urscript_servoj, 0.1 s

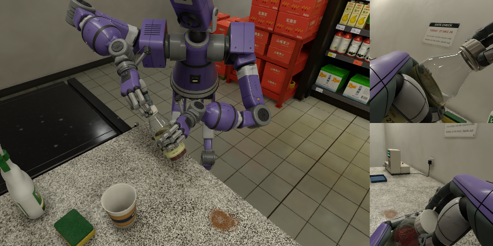R joints 9 121 29 130 56 -26 103, 520 -145 214, 30 52 -80, 95 -6 32, 38, tips 15 19 124, 24 72 126, 6 72 126, -10 40 66. L joints 74 19 -65 113 -34 -53 125, 562 -119 124, 56 -79 -25, -76 -37 -54, 45, tips 20 -26 121, 22 -104 125, 4 -69 123, -15 -71 120. Torso joints 376. Camera 1120 -15 658, -77 -2 -64, -4 100 1
servoj([0.1511, 2.1182, 0.5129, 2.2651, 0.9765, -0.4596, 1.8005]) # right
rq_move(153) # right
set_thumb([0.015, 0.019, 0.124]) # right
set_index([0.024, 0.072, 0.126]) # right
set_middle([0.006, 0.072, 0.126]) # right
set_ring([-0.010, 0.040, 0.066]) # right
servoj([1.2891, 0.3298, -1.1425, 1.9683, -0.5930, -0.9182, 2.1833]) # left
rq_move(135) # left
set_thumb([0.020, -0.026, 0.121]) # left
set_index([0.022, -0.104, 0.125]) # left
set_middle([0.004, -0.069, 0.123]) # left
set_ring([-0.015, -0.071, 0.120]) # left
set_torso([0.376])

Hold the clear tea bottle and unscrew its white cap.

servoj([0.1562, 2.1156, 0.5026, 2.2626, 0.9763, -0.4384, 1.7725]) # right
rq_move(163) # right
set_thumb([0.015, 0.023, 0.124]) # right
set_index([0.023, 0.068, 0.125]) # right
set_middle([0.006, 0.070, 0.124]) # right
servoj([1.2922, 0.3312, -1.1435, 1.9713, -0.5871, -0.9215, 2.1772]) # left
rq_move(174) # left
set_thumb([0.021, -0.064, 0.104]) # left
set_index([0.022, -0.093, 0.128]) # left
set_middle([0.005, -0.056, 0.117]) # left
set_ring([-0.013, -0.058, 0.116]) # left
